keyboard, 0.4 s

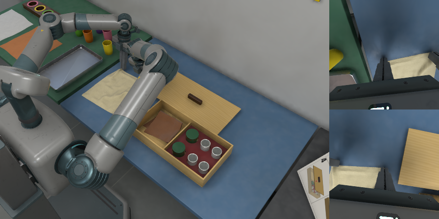R -98 1132 1126, 13 98 15, 77 0 -63, 2. L -230 1133 1243, -12 98 -15, 77 0 -64, 2. Base. Camera 1153, -1 77 64, 100 1 0

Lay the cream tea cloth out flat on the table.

R> d6 f6 w7 x2 L> a6 f7 s8 x2
